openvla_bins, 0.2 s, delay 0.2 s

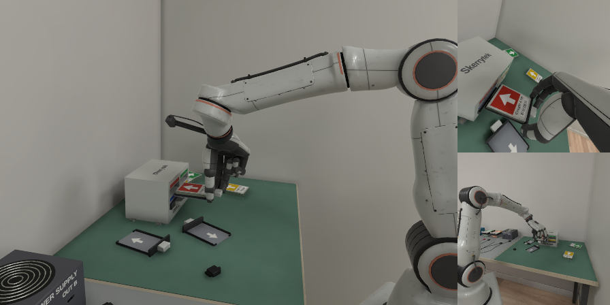R -35 104 915, -9 95 29, 30 -25 92, 62, tips 22 19 177, 34 114 178, 10 90 178, -14 60 80, -31 60 72. Base. Camera 1251, 6 -96 -27

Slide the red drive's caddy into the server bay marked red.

125 129 129 128 128 128 88 128 128 128 128 128 128 128 128 128 128 128 128 128 128 128 128 128 128
